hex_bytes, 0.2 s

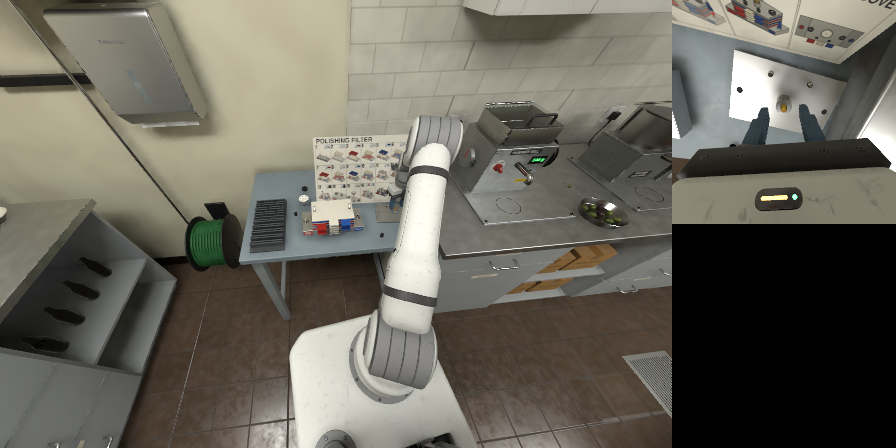R 269 715 700, 0 100 0, 93 1 36, 40. Base. Camera 1620, 0 77 64, 100 0 0

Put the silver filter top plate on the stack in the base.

8007F88C5800800800A2C800800800
